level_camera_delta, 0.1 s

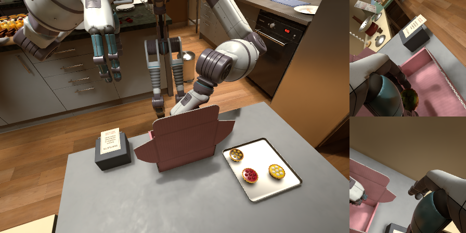R -178 220 438, 0 100 0, 13 0 -99, 119, tips 21 -14 152, 30 130 154, 6 130 155. L 26 484 387, 17 98 -13, 92 -10 39, 50, tips 22 -23 153, 30 -93 154, 6 -94 154. Base. Camera 610, -4 72 69, 100 6 0

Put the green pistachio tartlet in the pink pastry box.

R499501500 L502512499500500500485t500496500i500502500m500502499 B500500500
